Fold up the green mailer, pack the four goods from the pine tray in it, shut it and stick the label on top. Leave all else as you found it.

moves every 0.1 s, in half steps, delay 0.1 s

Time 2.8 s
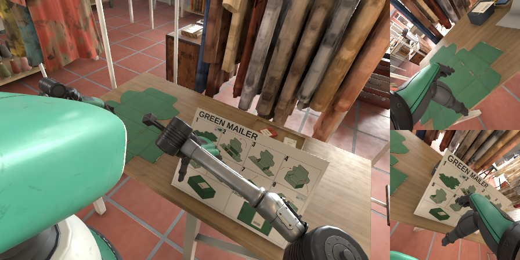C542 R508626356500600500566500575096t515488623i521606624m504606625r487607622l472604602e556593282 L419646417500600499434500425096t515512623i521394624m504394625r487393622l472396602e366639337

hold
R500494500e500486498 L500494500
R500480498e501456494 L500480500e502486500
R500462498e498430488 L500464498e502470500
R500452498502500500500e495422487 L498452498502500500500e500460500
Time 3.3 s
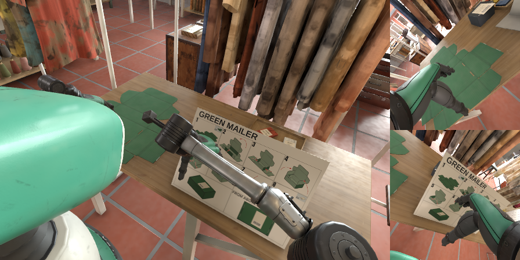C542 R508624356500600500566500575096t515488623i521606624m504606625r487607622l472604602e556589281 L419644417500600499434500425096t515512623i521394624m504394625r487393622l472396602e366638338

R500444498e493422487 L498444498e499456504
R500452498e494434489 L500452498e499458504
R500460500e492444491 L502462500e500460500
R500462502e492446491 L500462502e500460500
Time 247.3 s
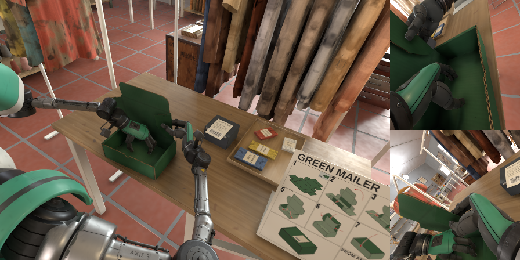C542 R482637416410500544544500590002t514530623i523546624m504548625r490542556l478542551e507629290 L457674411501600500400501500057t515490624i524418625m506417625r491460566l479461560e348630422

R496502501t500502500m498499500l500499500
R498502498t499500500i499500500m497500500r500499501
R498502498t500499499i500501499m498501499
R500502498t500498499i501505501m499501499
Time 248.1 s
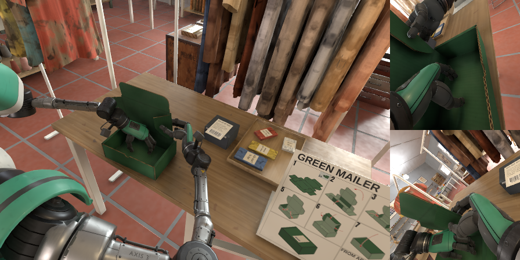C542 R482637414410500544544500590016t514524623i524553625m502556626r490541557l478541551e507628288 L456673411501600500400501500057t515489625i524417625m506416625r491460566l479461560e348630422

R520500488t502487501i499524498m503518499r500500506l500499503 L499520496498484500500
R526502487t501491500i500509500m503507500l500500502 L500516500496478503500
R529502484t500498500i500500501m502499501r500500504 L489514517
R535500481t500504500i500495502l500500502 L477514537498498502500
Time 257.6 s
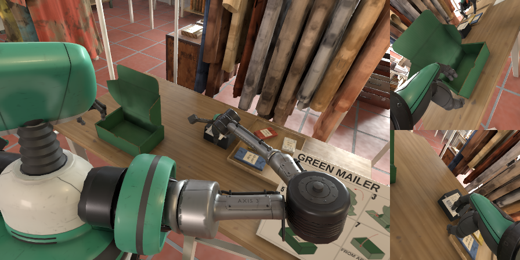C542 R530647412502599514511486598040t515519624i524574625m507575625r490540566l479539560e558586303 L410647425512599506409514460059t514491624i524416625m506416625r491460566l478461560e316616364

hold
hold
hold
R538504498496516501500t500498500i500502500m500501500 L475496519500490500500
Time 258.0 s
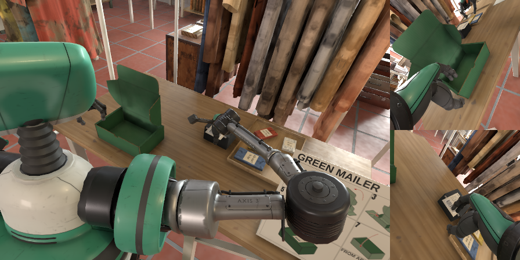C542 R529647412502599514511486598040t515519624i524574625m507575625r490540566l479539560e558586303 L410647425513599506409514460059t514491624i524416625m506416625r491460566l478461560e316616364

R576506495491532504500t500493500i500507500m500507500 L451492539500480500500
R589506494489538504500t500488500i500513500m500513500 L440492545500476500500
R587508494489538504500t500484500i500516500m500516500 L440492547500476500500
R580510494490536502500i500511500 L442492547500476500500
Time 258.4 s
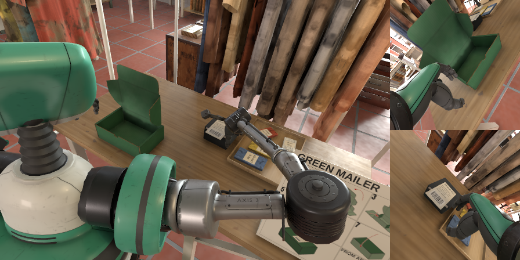C542 R543648411502600508530492595054t515513624i524581625m507582625r490540566l479539560e557585302 L401646432512599507415514449059t514491624i524416625m506416625r491460566l478461560e314615361

R572512493492530502500 L442492547500476500500
R558514496494520501500t500498500 L442492545500476500500
R542516497496510501500 L442492545500476500500
R532518497 L442492545502476502500
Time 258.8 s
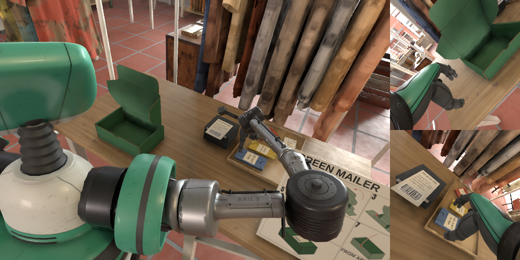C542 R559652410500600501551499586076t515501624i524592625m507593625r490540566l479539560e558587304 L387644443511599509427514433059t514491624i524416625m506416625r491460566l478461560e312613358

R526518497500502498500 L446492544502478502500
R526518497 L467494527500486500500
R524520497
R526520497
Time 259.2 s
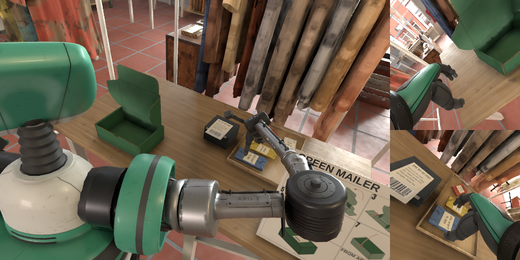C542 R565656409501600501552499585076t515501624i524592625m507593625r490540566l479539560e558587304 L377643451509599510436514424059t514491624i524416625m506416625r491460566l478461560e312613358

R524518497
R514510497
hold
R500498500
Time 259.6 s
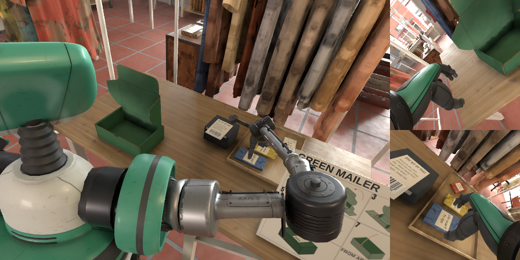C542 R569659409501600501552499585076t515501624i524592625m507593625r490540566l479539560e558588305 L378643450509599510436514424059t514491624i524416625m506416625r491460566l478461560e312613358

hold
R500500500
hold
R498508500
R498520498
R498528498500502500500
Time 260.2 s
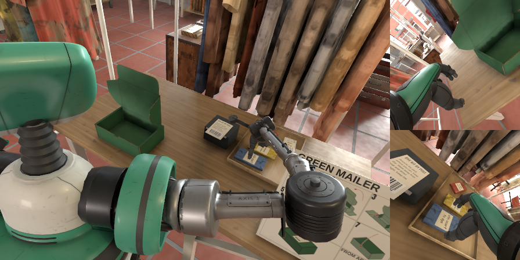C542 R569659409501600501552499585076t515501624i524592625m507593625r490540566l479539560e559588305 L378643450509599510436514424059t514491624i524416625m506416625r491460566l478461560e312613358

R498530498
R498530498
R498530500
R500530500
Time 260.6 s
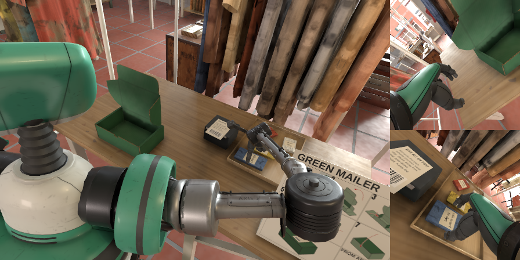C542 R569666409501600501553499585076t515501624i524592625m507593625r490540566l479539560e559591306 L378643450509599510436514424059t514491624i524416625m506416625r491460566l478461560e312613358

R500530500
R500522500
hold
hold
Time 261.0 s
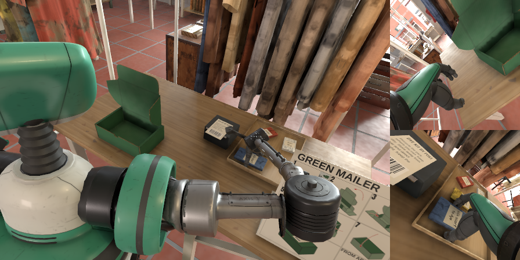C542 R569672409501600501553499585076t515501624i524592625m507593625r490540566l479539560e560594307 L378643450509599510436514424059t514491624i524416625m506416625r491460566l478461560e312613358

Rt500503500i500497500m500497500
Rt500505500i500495500m500495500
Ri500495500
Rt500505500i500495500m500495500
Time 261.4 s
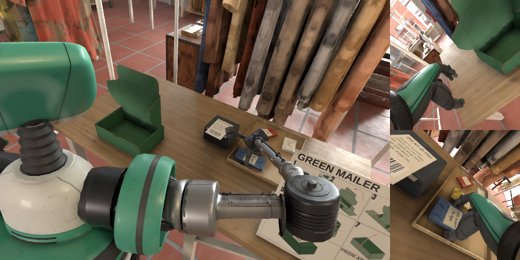C542 R569672409501600501553499585071t515503624i524589625m507589625r490540566l479539560e560594307 L378643450509599510436514424059t514491624i524416625m506416625r491460566l478461560e312613358

Rt500505500i500495500m500495500
Rt500503500i500499500m500499500
Rt500508500i500497500m500498500r500500498l500500498
Rt501513500i500495500m500496499r500500497l500500497
Rt501514500i499494500m499495499r500500497l501500497
R502500502t501515500i499492500m499493499r500500497l501500497
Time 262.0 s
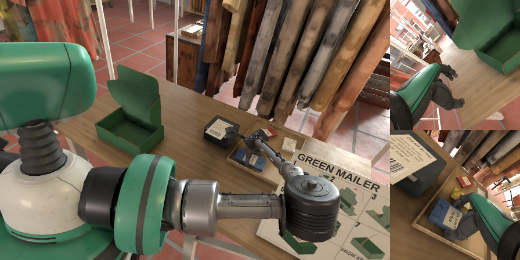C542 R569672409501600501553499585066t515505624i524586625m507587625r490540564l479539558e560594307 L378643450509599510436514424059t514491624i524416625m506416625r491460566l478461560e312613358

Rr500500497
Rr500500497l500500498
R500498502r500500497l500500498
R500482502
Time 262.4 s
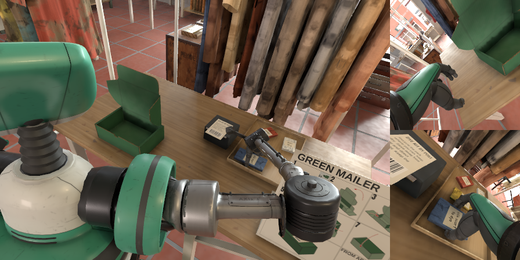C542 R569672409501600501553499585065t515506624i523586625m506586625r490540560l479539555e560594307 L378643450509599510436514424059t514491624i524416625m506416625r491460566l478461560e312613358

R500464500r500501497l500501498
R500456498
R500458498
R500474500t500515500m500493500r499501499l500501499
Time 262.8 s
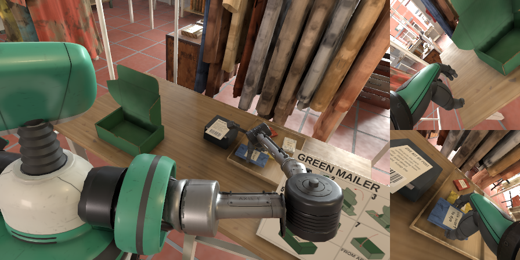C542 R569665409501600501553499585065t515506624i523586625m506586625r491541557l479540552e559591306 L378643450509599510436514424059t514491624i524416625m506416625r491460566l478461560e312613358

R500490500
L500500500
Rr500501499l500501499
R496492501
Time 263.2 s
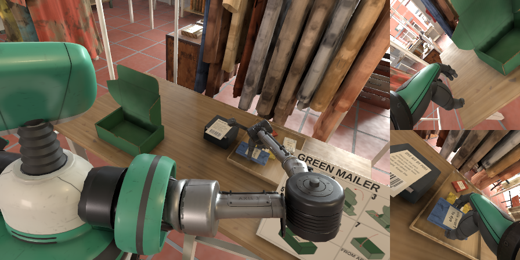C542 R569663409501600501553499585065t515506625i523586625m506586626r490541557l478541552e559590306 L378643450509599510436514424059t514491624i524416625m506416625r491460566l478461560e312613358

R482456502
R465422501
R445422499
R427442501
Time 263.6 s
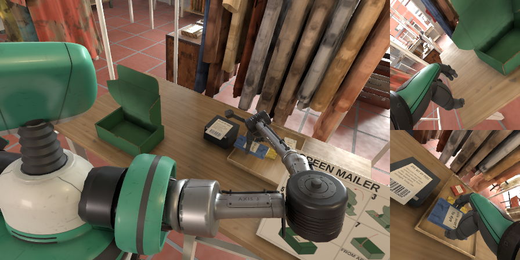C542 R564652409501600501553498585065t515506625i523586625m506586626r490542556l478542551e558587304 L378643450509599510436514424059t514491624i524416625m506416625r491460566l478461560e312613358

R411468502
R401488504
R407498503500498502500
R419498502
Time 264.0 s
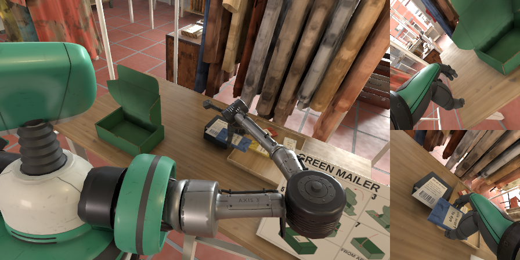C542 R544646409501600501553498585065t515506625i523586625m506586626r490542556l478542551e559589306 L377643450509599510436514424059t514491624i524416625m506416625r491460566l478461560e312613358

R425498501
R427500501e504660560
R425500501e487650574
R413498504498498500500e475610585
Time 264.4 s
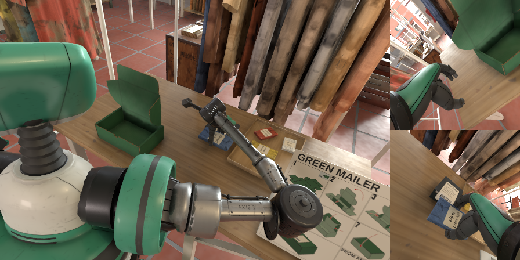C542 R527646409500600502552498585065t515506625i523586625m506586626r490542556l478542551e561612315 L378643450509599510436514424059t514491624i524416625m506416625r491460566l478461560e312613358

R400498502
R390496500500498498500e463550597
R389498496e466516593
R392500492500498500500e467496586
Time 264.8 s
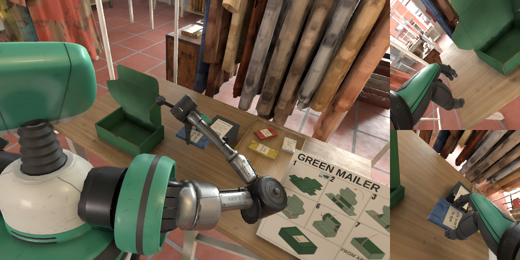C542 R505645409501600502552498586065t515506625i523586625m506586626r490542556l478542551e554631335 L377643450509599510436514424059t514491624i524416625m506416625r491460566l478461560e312613358

R394504483e468480582
R395506477e472448581
R396506470e468422582
R397506476e456420583
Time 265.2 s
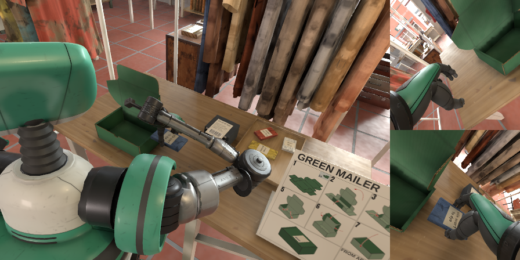C542 R482646405501600502551498586065t515506625i523586625m506586626r490542556l478542551e547626353 L378643450509599510436514424059t514491624i524416625m506416625r491460566l478461560e312613358

R400506492e437434582
R403506514e426446576
R406504542e422444567
R417502562e425436552
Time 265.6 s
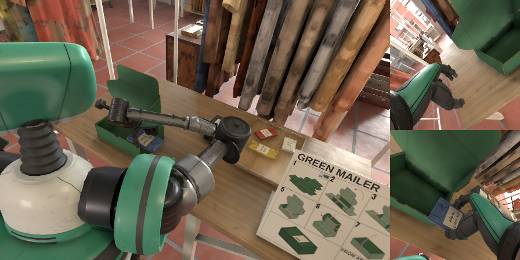C542 R460648405501600501551498586065t515506625i523586625m506586626r490542556l478542551e534611371 L377643450509599510436514424059t514491624i524416625m506416625r491460566l478461560e312613358

R430504578e430434537
R441504590e436446527
R450506596e438478525
R461520588e449506521
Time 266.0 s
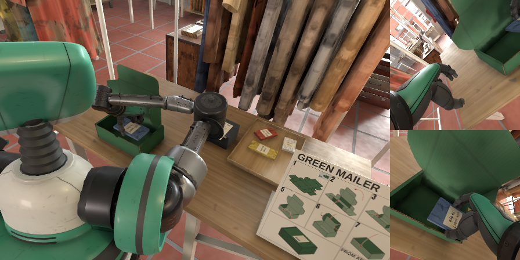C542 R446649419502600501551499586065t515506625i523586625m506586626r490542556l478542551e517597381 L377643450509599510436514424059t514491624i524416625m506416625r491460566l478461560e312613358

R478546560e464524515
R490566531e482534510
R496574511e493536506
R500570502e498532502
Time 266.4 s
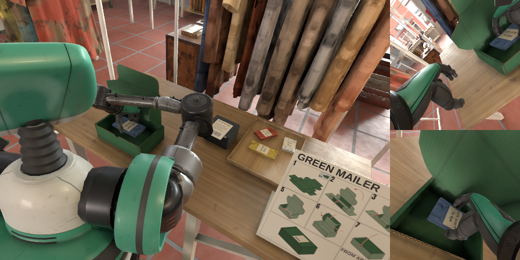C542 R440660433501600500551499586065t515506625i523586625m506586626r490542556l478542551e508601384 L377643450509599510436514424059t514491624i524416625m506416625r491460566l478461560e312613358

R502562498e498530500
R500546498t500509500i500495500m500496499e498524500
R500522498t500501500i500499500m500499500
Rt500499500i500501500m500501500
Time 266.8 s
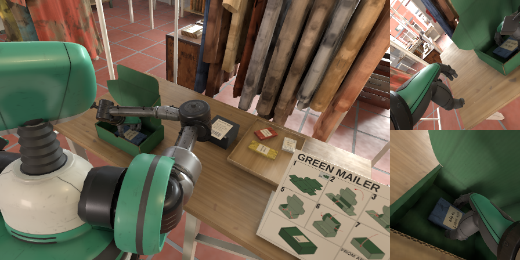C542 R440672433501600501551499586066t515505625i523586625m506586625r490542556l478542551e507607385 L377643450509599510436514424059t514491624i524416625m506416625r491460566l478461560e312613358

Rt500499500i500502500m500502500
R500498500t500499500i500502500m500502500
Rt500498500i500503500m500503500
Rt500496500i500506500m500506500r500499502l500499502
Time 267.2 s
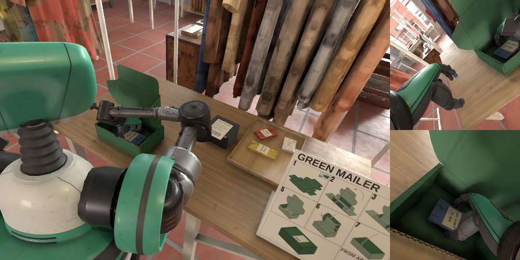C542 R440672433501600501551499586070t514503625i523588625m506589626r490542556l478542551e507608385 L377643450509599510436514424059t514491624i524416625m506416625r491460566l478461560e312613358

Rm500505500r500499504l500499503
Rl501498506
Rr500499506l500499504
Rl500500503
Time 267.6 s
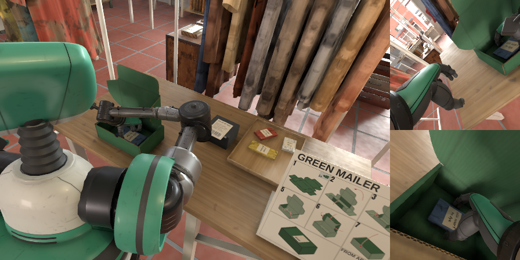C542 R440672433501600501551499586079t514499624i524594625m506594626r490541560l478540556e507608385 L377643450509599510436514424059t514491624i524416625m506416625r491460566l478461560e312613358

Rr500500504l500500502
Rr500500502
Rr500500502
Rl501500501
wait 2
R500470500l500499501
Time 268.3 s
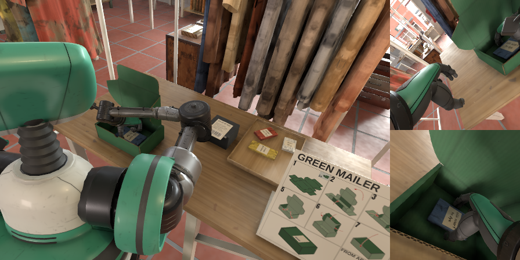C542 R440672433501600501551499586079t514499624i524594625m506594626r490540566l479540559e507608385 L377643450509599510436514424059t514491624i524416625m506416625r491460566l478461560e312613358

R500438500
R501416496e507460496
R504414489t501502500i500497500m500498500e511456494
R514428467i500499500m500499500
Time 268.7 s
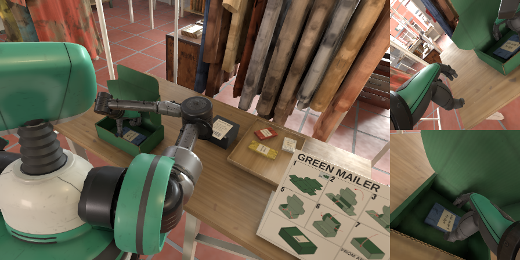C542 R440661433501600501551499586079t514499624i524594625m506594626r490540566l479539560e509603384 L377643450509599510436514424059t514491624i524416625m506416625r491460566l478461560e312613358

R525450442t501507501i500497501m500497500r500500498l500501499
R537470423t500501500i500499500m500500499r499500500l501500500e550480477
R547484413t500504500i500497500m500498500r500500499e555468470
R556492413t500499499i500500499r500500501e562468463
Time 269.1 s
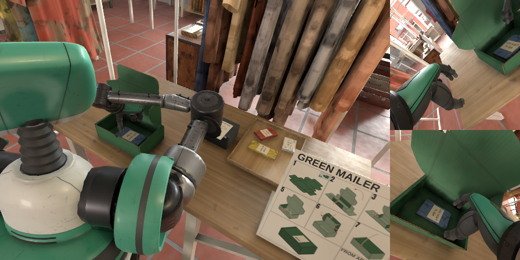C542 R445649422500600501551499586072t515504625i523591626m506592625r490540565l479539559e516596381 L377643450509599510436514424059t514491624i524416625m506416625r491460566l478461560e312613358

R565496419t500501500i501500500m500497500e569498459
R578496435t500499500i500501500m500499500
R590500451
R596494478m500501500
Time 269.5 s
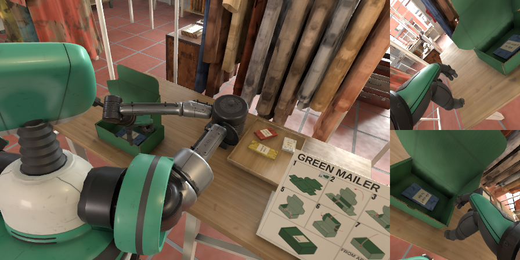C542 R460647405500600502551498586071t515504625i524590625m506590625r490540566l479539560e532594372 L377643450509599510436514424059t514491624i524416625m506416625r491460566l478461560e312613358

R598494500
R599494516e567510411
R601492526e557512411
R602492528e547514413
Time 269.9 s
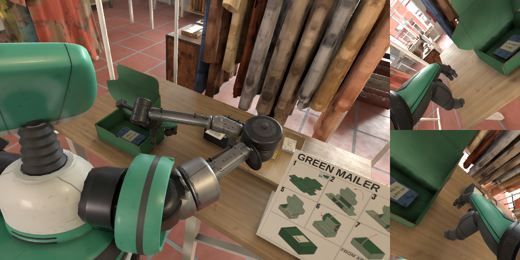C542 R481646404501600501550499586072t515504625i523591625m506590625r490540566l479539560e549597353 L377643450509599510436514424059t514491624i524416625m506416625r491460566l478461560e312613358

R601496526500502500500e538514417
R602496522
R603500516
R605502513500502500500
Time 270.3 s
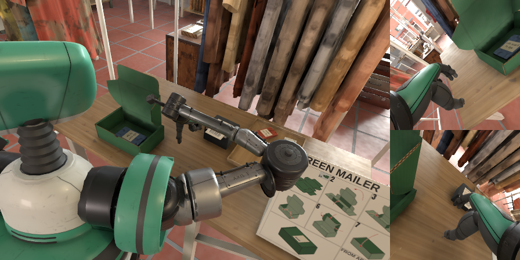C542 R503645411500600501551499586072t515504625i523591625m506590625r490540566l479539560e558600335 L377643451509599510436514424059t514491624i524416625m506416625r491460566l478461560e312613358

R605500513502504500500
R603502514
R603502514500504500500
R605502513
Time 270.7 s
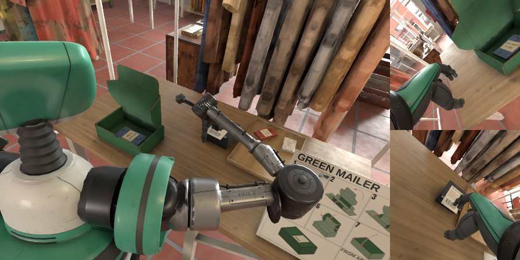C542 R526645414500600501552499585072t515504625i523591625m506590625r490540566l479539560e561604321 L377643450509599510436514424059t514491624i524416625m506416625r491460566l478461560e312613358

R604502511
R604500511502502498500
R603500514502504498500
R603504514
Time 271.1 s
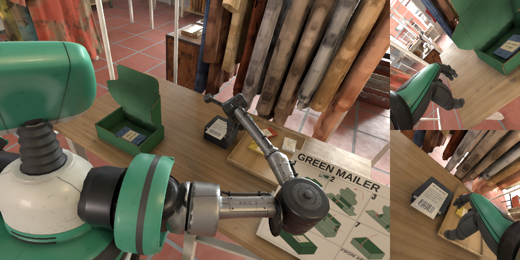C542 R546646417500600501554500584072t515504625i523591625m506590625r490540566l479539560e562606314 L377643450509599510436514424059t514491624i524416625m506416625r491460566l478461560e312613358

R600508512502502500500
R594522511
R586536511500502500500
R578554511
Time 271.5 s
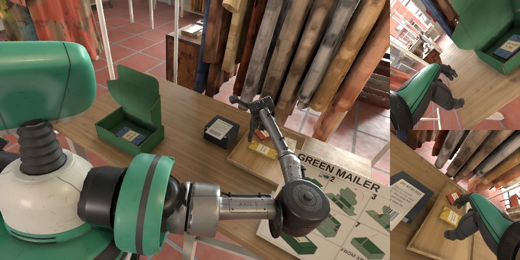C542 R569647420500600501555499583072t515504625i523591625m506590625r490540566l479539560e562606314 L377643450509599510436514424059t514491624i524416625m506416625r491460566l478461560e312613358

R565562509
R538542505
hold
R498500500
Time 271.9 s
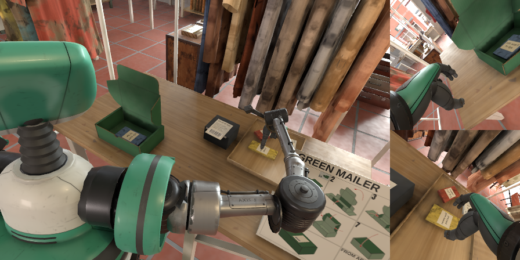C542 R585659422500600500556500583072t515504625i523591625m506590625r490540566l479539560e561607317 L378643450509599510436514424059t514491624i524416625m506416625r491460566l478461560e312613358

hold
R498502500
R500514502
R501526504500498500500
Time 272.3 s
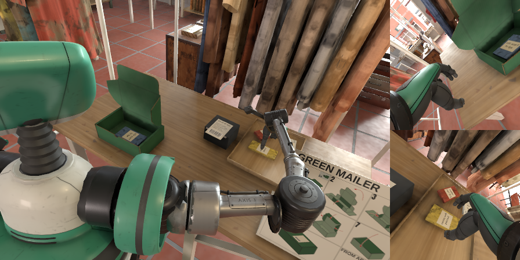C542 R585659423500600501556499583072t515504625i523591625m506590625r490540566l479539560e561607317 L377643450509599510436514424059t514491624i524416625m506416625r491460566l478461560e312613358

R500530502
R500530502502498500500
R502530502
R500530500500498498500
